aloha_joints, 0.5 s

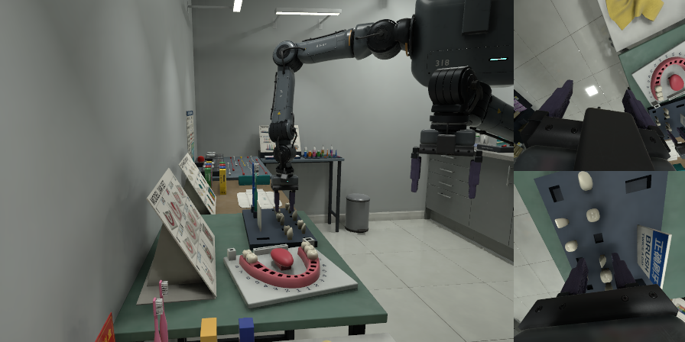R joints 9 90 -80 100 -19 -10 -122, 138 -555 98, -1 0 -100, 58 -81 0, 45. L joints 23 -10 -37 91 15 -115 24, 462 -33 299, 0 0 -100, 0 -100 0, 94. Torso joints 679. Base. Camera 1256 -13 467, -85 -50 -18, -51 86 -1
[0.395, -0.170, -0.650, 1.583, 0.259, -2.011, 0.426, 1.00, 0.153, 1.573, -1.398, 1.748, -0.336, -0.169, -2.134, 0.48, 0.679, 0.000, 0.000, 0.000]

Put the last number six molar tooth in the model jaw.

[0.396, -0.171, -0.651, 1.582, 0.259, -2.011, 0.427, 1.00, 0.057, 1.568, -1.482, 1.611, -0.151, -0.047, -2.203, 0.48, 0.679, 0.000, 0.000, 0.000]
